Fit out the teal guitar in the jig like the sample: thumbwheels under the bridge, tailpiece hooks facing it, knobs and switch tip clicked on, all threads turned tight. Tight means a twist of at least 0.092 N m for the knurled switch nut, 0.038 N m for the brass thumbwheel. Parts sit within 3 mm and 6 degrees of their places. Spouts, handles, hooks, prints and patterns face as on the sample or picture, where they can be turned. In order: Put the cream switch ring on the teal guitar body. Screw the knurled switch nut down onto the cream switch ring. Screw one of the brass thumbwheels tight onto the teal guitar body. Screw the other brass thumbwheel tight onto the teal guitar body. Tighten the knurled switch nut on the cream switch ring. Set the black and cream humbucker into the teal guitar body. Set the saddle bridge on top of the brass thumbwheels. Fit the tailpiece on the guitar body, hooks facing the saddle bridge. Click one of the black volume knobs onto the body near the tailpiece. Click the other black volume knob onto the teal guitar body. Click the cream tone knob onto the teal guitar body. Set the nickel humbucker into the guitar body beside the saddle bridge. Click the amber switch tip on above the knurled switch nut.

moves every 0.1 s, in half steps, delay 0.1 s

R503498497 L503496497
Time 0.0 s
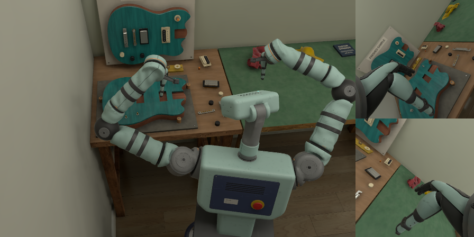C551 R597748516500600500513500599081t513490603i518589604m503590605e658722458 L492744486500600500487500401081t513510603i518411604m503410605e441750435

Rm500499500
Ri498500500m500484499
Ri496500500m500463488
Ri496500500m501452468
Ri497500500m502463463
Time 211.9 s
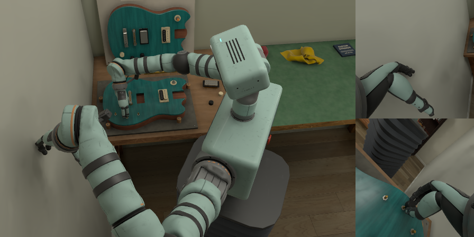C551 R450791491500600501514501401016t512524604i518552605m504552606e513729505 L437675356500600500592500461081t513510603i518411604m504410605e498660291

Rt500513496
Rt501514496i499493498
R501500501
R504502501
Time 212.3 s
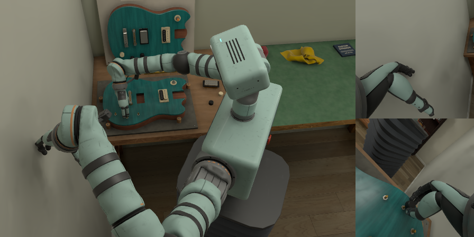C551 R450791491500600501514501401016t511524604i518552605m504553606e513729505 L437675355500600500592500461081t513510603i518411604m504410605e498660291

R506506503
R506510503
R503512500t503514496
R503512500
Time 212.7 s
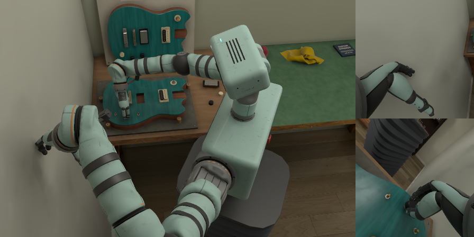C551 R450793491500600501513501401016t511524604i518552605m504553606e513730504 L437675356500600500592500461081t513510603i518411604m504410605e498660291

R503508500
hold
hold
hold
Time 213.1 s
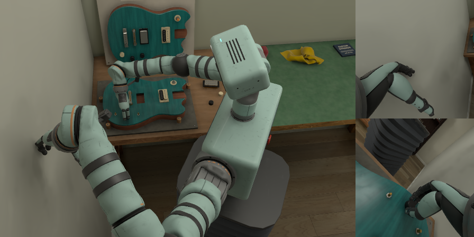C551 R450795491500600501513501401016t513523604i518553605m504552606e512731503 L437675355500600500592500461081t513510603i518411604m504410605e498660291

hold
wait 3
R504500501t502521492i499488496m500491496
R504504501t503528488i499483493m500489495
R503508500t503528488
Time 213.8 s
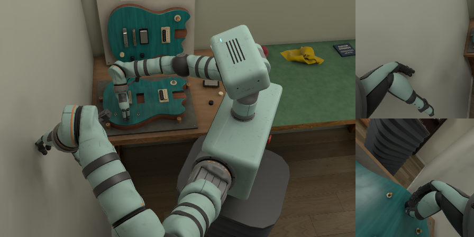C551 R450796491500600501514501401016t513524604i518552605m504552606e512731503 L437675356500600500592500461081t513510603i518411604m504410605e498660291

R503510500t503528488i499482493m500488495
R503512500t503531485i499480491m500487494
R503516500t503534482i499478490m500486493
R501520501t504538479i499476488m501485492
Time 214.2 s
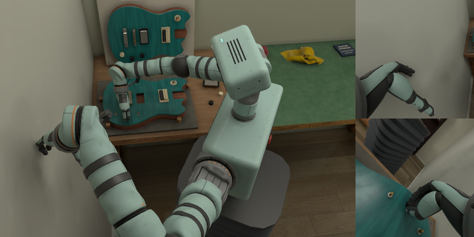C551 R450797491500600501513501401014t513525604i517552605m503552605e512731502 L437675355500600500592500461081t513510603i518411604m504410605e498660291

R500522503t505538479m501486494
R500524503
hold
hold
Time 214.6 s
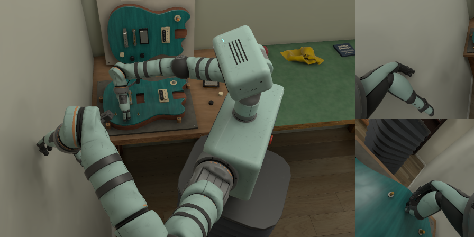C551 R450798491500600501513501401012t516526604i519550604m502550604e511732500 L438675355500600500592500461081t513510603i518411604m504410605e498660291

R501508501t501529487i498483492m502490496
R501500501t500511497i499494498m501496499
R501500501t500499500i499501500m500501500
R504500501i499502500
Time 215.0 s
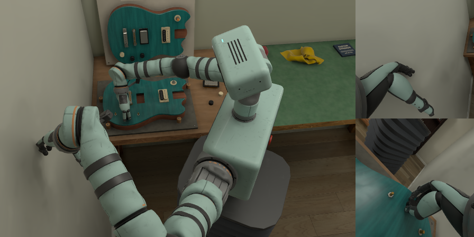C551 R450797491500600501514501401013t516525604i521550604m503551604e511732501 L437675355500600500592500461081t513510603i518411604m504410605e498660291

R504498501t500499500i499501500m499502500
R504492501t500498500i500501500m500502500
R503478500t499495500i500505500m500506500
R503460500t498492500i499510500m501509500
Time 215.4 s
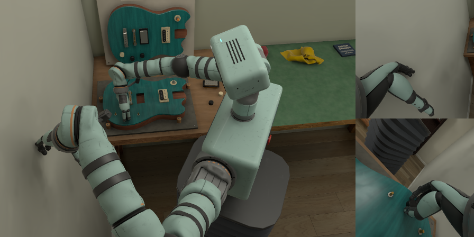C551 R450797491500600501514501401018t516523604i519553604m502553604e512731502 L437675355500600500592500461081t513510603i518411604m504410605e498660291

R506440503499502501500t497493500i499509501m501507501
R514430508t497497500i499505501e527482538
R541446530499504501500i499501501e550492552
R568472551499504499500e571498559
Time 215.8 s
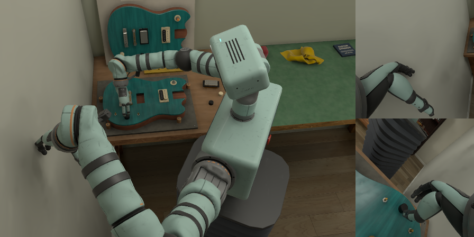C551 R451785492499600501513501401034t514516604i518563605m503561605e516728509 L437675356500600500592500461081t513510603i518411604m504410605e498660291

R582488562499504499500m500501500
R588496562499504499500
R589498555499506499500
R591498551499506499500
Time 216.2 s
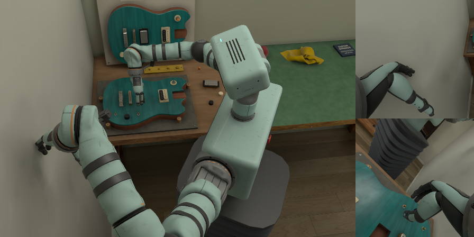C551 R468782504499600501509501400034t513516604i518562606m503562605e534727522 L437675356500600500592500461081t513510603i518411604m504410605e498660291

R592498547499506499500
R595498541499506499500
R598500538
R599498534499504499500
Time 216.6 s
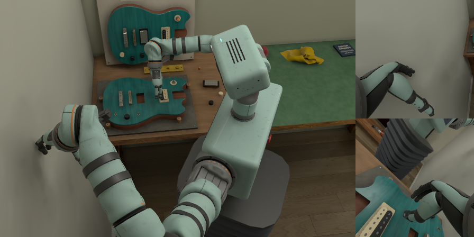C551 R488782514499600500504500400034t513516604i518562606m503562605e555725530 L437675356500600500592500461081t513510603i518411604m504410605e498660291

R598498530499506499500
R600498527500504500500
R602498522500504500500
R602498520499504499500
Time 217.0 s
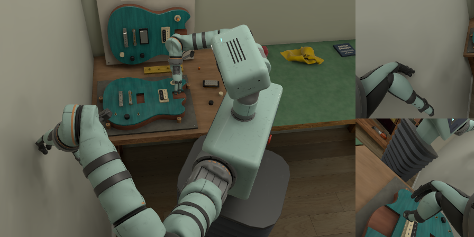C551 R510782521499600500501500400034t513516604i518562606m503562605e575718533 L437675356500600500592500461081t513510603i518411604m504410605e498660291

R602496517499504499500
R600498515
R598506513499504499500
R593518511
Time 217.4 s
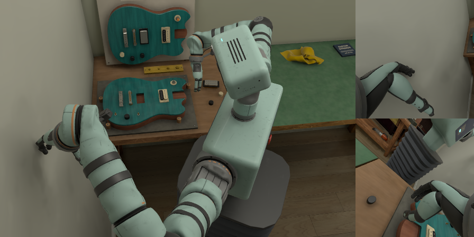C551 R533782525499600500498500400034t513516604i518562606m503562605e591704531 L437675356500600500592500461081t513510603i518411604m504410605e498660291

R566548507500502497500e525506491
R535576504501502499500e514556500
R513578501
R501564501
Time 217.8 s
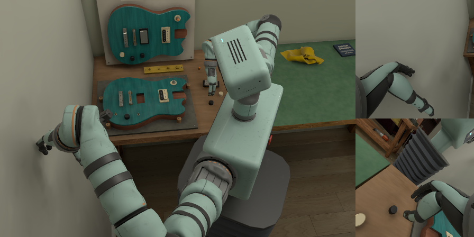C551 R547793527500600500495499400034t513516604i518562606m503562605e597704529 L437675355500600500592500461081t513510603i518411604m504410605e498660291

R499534499
R500508497
hold
hold
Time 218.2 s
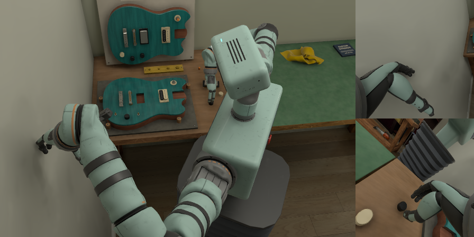C551 R548802527500600500495500400034t513516604i518562606m503562605e596712528 L437675356500600500592500461081t513510603i518411604m504410605e499660291

hold
hold
R499498499
hold
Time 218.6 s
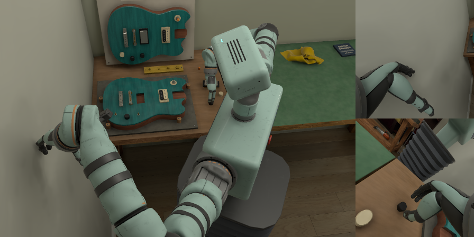C551 R548802527500600500495500400034t513516604i518562606m503562605e596712528 L437675356500600500592500461081t513510603i518411604m504410605e499660291

hold
hold
R504510499
R508522497
R507522496
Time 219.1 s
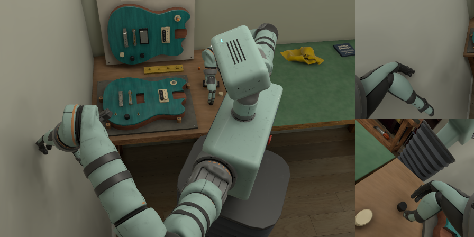C551 R548803527500600500495500400034t513516604i518562606m503562605e596713528 L437675356500600500592500461081t513510603i518411604m504410605e499660291

R504520499
R501520499
R500516497
R500508500
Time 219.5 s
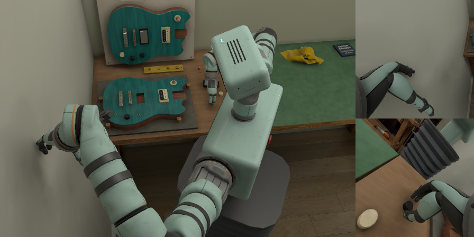C551 R549809527500600500495500400034t513516604i518562606m503562605e596717528 L437675356500600500592500461081t513510603i518411604m504410605e499660291

R500500500
hold
hold
Rt500502501i500496500m501497500
R501496499t500504501i500494500m501495500
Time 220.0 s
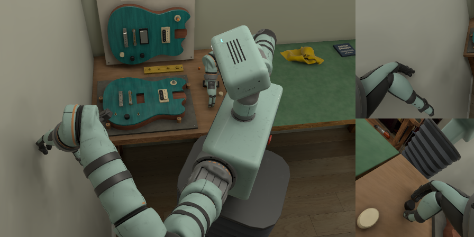C551 R549810527500600500495500400034t513516604i518562606m503562605e596718528 L437675356500600500592500461081t513510603i518411604m504410605e499660291

Rt500504500i500494500m500495500
R500498500t500506500i500494500m500495500
Rt500506500i500494500m500495500
Ri500494500m500495500
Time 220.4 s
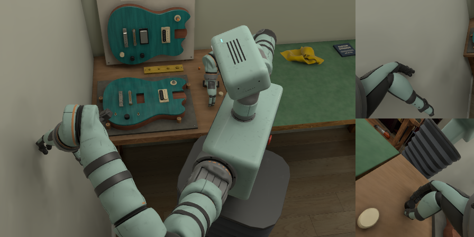C551 R549810527500600500495500400022t513521605i518555606m503556605e596718528 L437675356500600500592500461081t513510603i518411604m504410605e499660291

Rt500500499i500498500m500495500
Rt500499499i500499499m500495500
Rm500497500
Rt501511498i500492498m500499499
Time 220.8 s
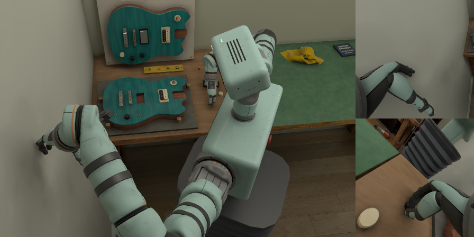C551 R549810527500600500495500400019t513520604i518553606m503551606e596718528 L437675356500600500592500461081t513510603i518411604m504410605e499660291

R501494499t502519496i499488497m500497498
R501476499
R500452500i499488496m500496498
R499430499i500487495
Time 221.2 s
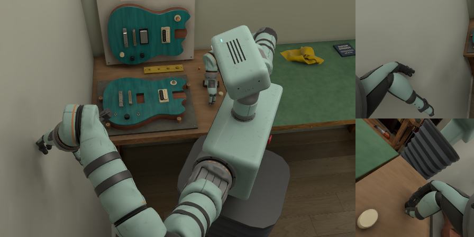C551 R549807527500600500495500400016t513524604i517553606m503552605e596716528 L437675356500600500592500461081t513510603i518411604m504410605e499660291

R497414497t501517495i500486495
R486406497t502519494i499485495m500495498
R470410496t502521493i498484494
R441438492497498500500t503521493
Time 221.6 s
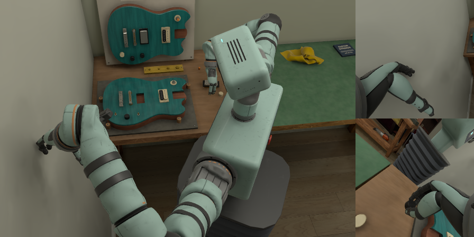C551 R546788527500600501495501400015t512524605i518552606m503551605e597701529 L437675356500600500592500461081t513510603i518411604m504410605e499660291

R415468489497496500500m501495498
R401486489500496500500
R398494486500496500500
R400498482500494500500
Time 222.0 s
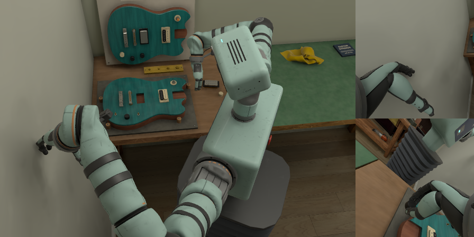C551 R528782524500600500498500400015t512524605i517552606m503551605e590707531 L437675356500600500592500461081t513510603i518411604m504410605e499660291

R401498478501494501500
R402496473501494501500
R404496469
R405496465501496501500
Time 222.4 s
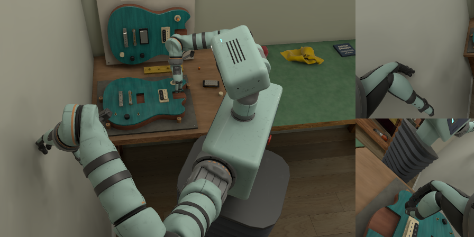C551 R505782520501600500503500400015t512524605i517552606m504551605e573720532 L437675356500600500592500461081t513510603i518411604m504410605e499660291

R408498462501494501500
R411498459499494501500
R411496453500494503500
R416496448501494501500
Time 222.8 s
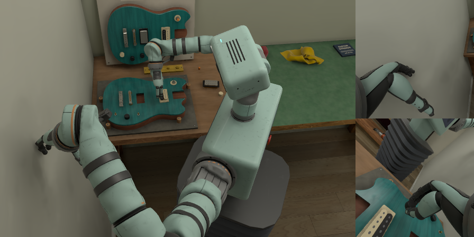C551 R484782511501600499507499400015t512524605i517552606m504551605e552726529 L437675356500600500592500461081t513510603i518411604m504410605e499660291

R419498445501494501500
R424506444
R433516445500496503500t504521493
R462536465
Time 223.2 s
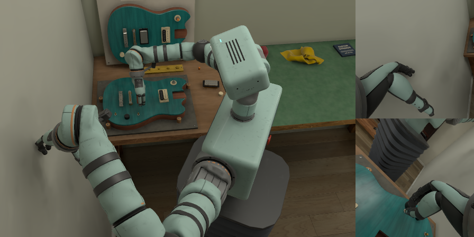C551 R466783499501600500511500401015t512524605i517552606m504551605e533728522 L437675356500600500592500461081t513510603i518411604m504410605e499660291

R489550489501498501500
R503534500500498500500
hold
hold
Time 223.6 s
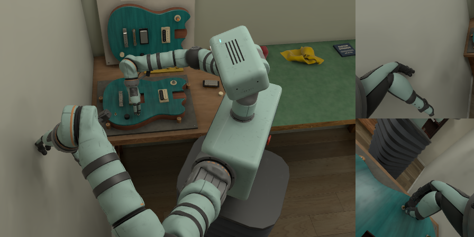C551 R462791496501600500513499401015t512524605i517552606m504551605e526732516 L437675356500600500592500461081t513510603i518411604m504410605e499660291

hold
hold
hold
R503500500
R506504500
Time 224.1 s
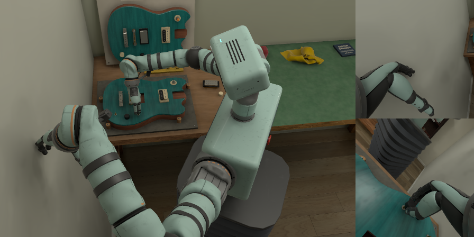C551 R462791496500600500513500401015t512524605i517552606m504551605e526732516 L437675356500600500592500461081t513510603i518411604m504410605e499660291

R506508500
R504510501
R503512500
R501510499
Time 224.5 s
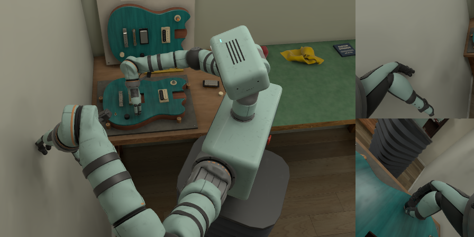C551 R463793496500600500513500401015t512524605i517552606m504551605e526733515 L437675356500600500592500461081t513510603i518411604m504410605e499660291

R501504499
hold
R503498500i500483493m500496499
hold
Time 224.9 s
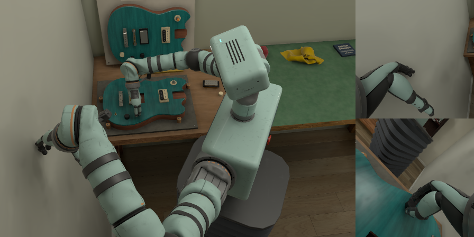C551 R463795496501600500513500401015t512524605i517552606m504551605e526734515 L437675356500600500592500461081t513510603i518411604m504410605e499660291

hold
hold
hold
Rt506521493m500495498
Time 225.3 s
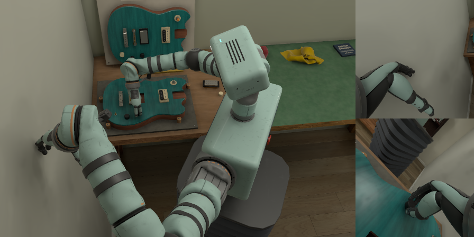C551 R463795496500600500513500401015t511524604i520551606m503551605e526734515 L437675356500600500592500461081t513510603i518411604m504410605e499660291

hold
hold
R504500501t507531486i496477489m500492496
R504504501t508539479i496472484m501489495
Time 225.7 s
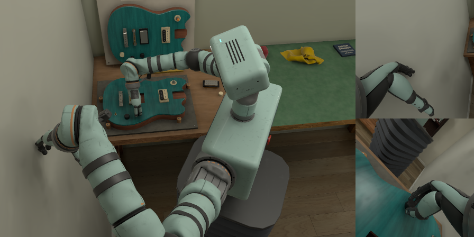C551 R463795496500600500513500401015t512524605i520551606m503551605e526734515 L437675356500600500592500461081t513510603i518411604m504410605e499660291

R504508501t508539478i496471483
R504510499t508540478i497469483m501488495
R506512500
R504514501
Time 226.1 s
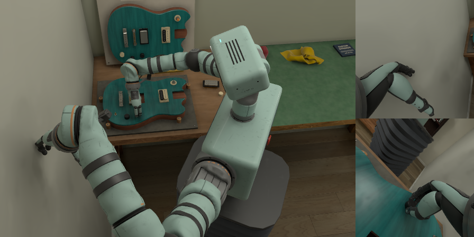C551 R463796496500600500513500401014t512524604i519551605m504550605e526734514 L437675355500600500592500461081t513510603i518411604m504410605e499660291

R504518501
R504522501
R504524501t507541477i498472485m501488494
hold
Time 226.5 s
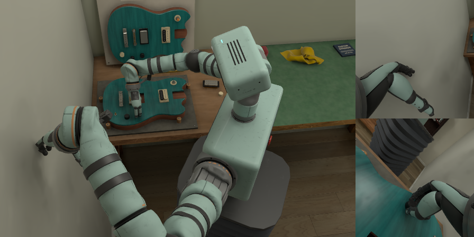C551 R463797496500600500513500401013t511523605i518550605m503549604e525735514 L437675355500600500592500461081t513510603i518411604m504410605e498660291

hold
hold
hold
R504510501t503523492i499486494m500494497
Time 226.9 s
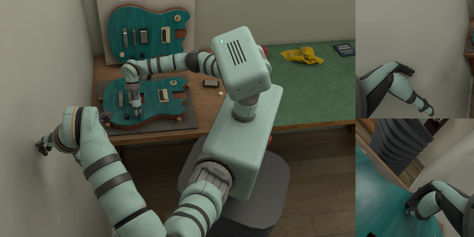C551 R462797496500600500513500401014t511523605i518549605m504549604e525735514 L437675355500600500592500461081t513510603i518411604m504410605e498660291

R503500500t501500500i500500501m500499500
R503498500t500499500i500501500m500501500
Rt500499500i499502500m500502500
R503498500t500499500i499502499m500502500
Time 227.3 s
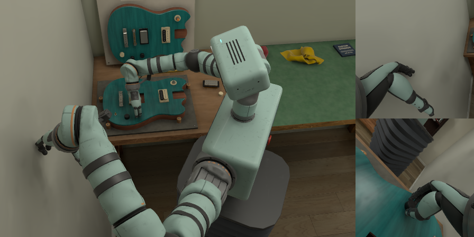C551 R462797496500600500513500401017t511521605i519551606m504550604e526734514 L437675356500600500592500461081t513510603i518411604m504410605e499660291

R503492500t500498500i500502500m500503500
R503476500t501494499i500510499m500510500
R504456501t502494499i500510500m499510501
R508436506500504503500t502496500i499508500
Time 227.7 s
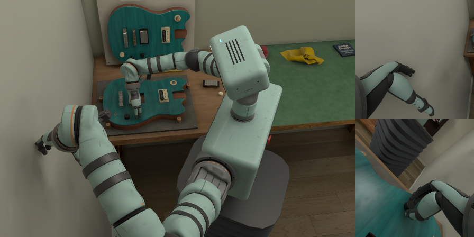C551 R462795496500600500513500401023t511518605i518555606m504554604e526734515 L437675356500600500592500461081t513510603i518411604m504410605e499660291

R516428516500510503500t501500500e528480528
R538450544500512500500
R561478569499512499500t500502500m500501500
R574496579499512499500
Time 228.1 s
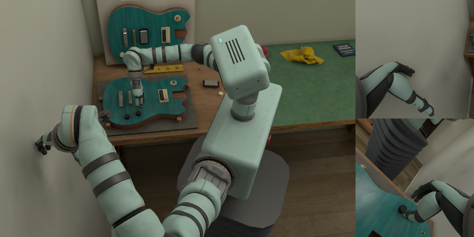C551 R466782501499600501507501400034t513515604i518562605m503561605e534729521 L437675355500600500592500461081t513510603i518411604m504410605e498660291

R576498579500512500500
R582498573500512500500
R585498568500514500500
R589498561499516499500
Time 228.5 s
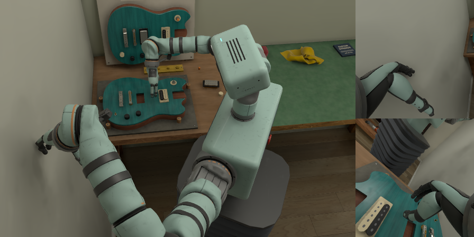C551 R483782517499600500498500400033t513516604i517562605m504562605e551726529 L437675356500600500592500461081t513510603i518411604m504410605e498660291

R591498554499514499500
R595498549501514499500
R599498542501514499500
R602498537499514499500e585470497
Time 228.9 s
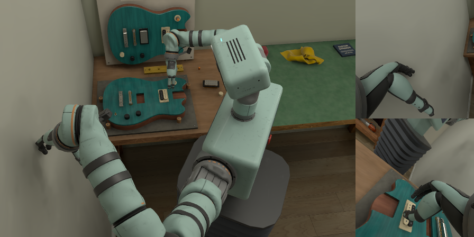C551 R504782530499600500486500401033t513516604i517562605m504562605e571720532 L437675356500600500592500461081t513510603i518411604m504410605e498660291

R603498532499514499500
R605498528500514500500
R605496525500512500500
R605496520501510499500
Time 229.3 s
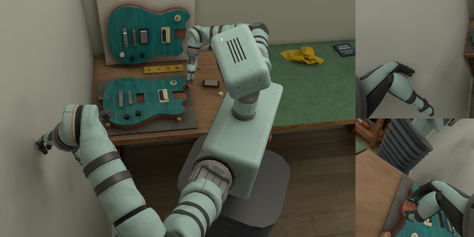C551 R526782538499600500475500403033t513516604i517562605m504562605e589711531 L437675356500600500592500461081t513510603i518411604m504410605e498660291

R607498514500510497500
R606504510499510499500
R600514510500510500500
R574546508501510499500
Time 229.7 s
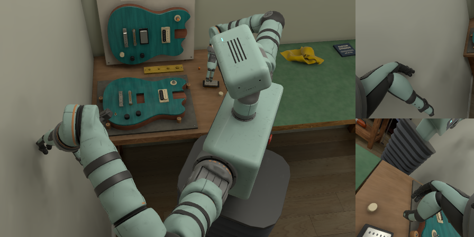C551 R550782541499600500467500406033t513516604i517562605m504562605e599696527 L437675356500600500592500461081t513510603i518411604m504410605e498660291

R544578504500508497500
R520582500499506499500
R504568499
R499538499
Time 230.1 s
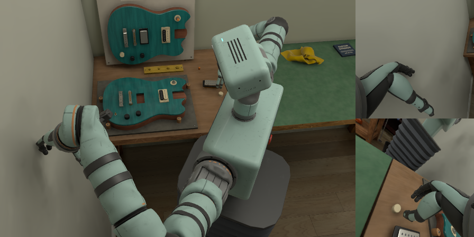C551 R561797543499600500461500408033t513516604i517562605m504562605e603705526 L438675356500600500592500461081t513510603i518411604m504410605e498660291

hold
hold
R499496496
R501500496
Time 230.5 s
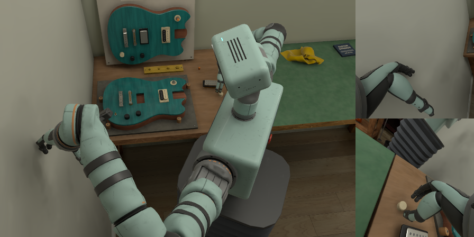C551 R561802543500600500461500408033t513516604i517562605m504562605e603710526 L437675356500600500592500461081t513510603i518411604m504410605e498660291

R506510494
R507520493
R506522494
R501520496
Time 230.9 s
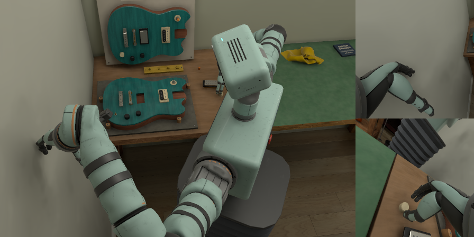C551 R562805542500600500461500408033t513516604i517562605m504562605e604712525 L437675356500600500592500461081t513510603i518411604m504410605e498660291

R499518496
R500516497
R500508500
R500500500
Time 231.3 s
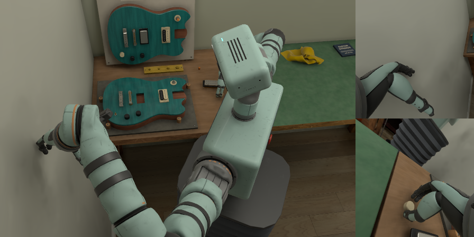C551 R562810541500600500461500408033t513516604i517562605m504562605e603716525 L437675356500600500592500461081t513510603i518411604m504410605e498660291

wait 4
R499496499
hold
hold
hold
R500496500t500505500i500494500m500495500
R501496501
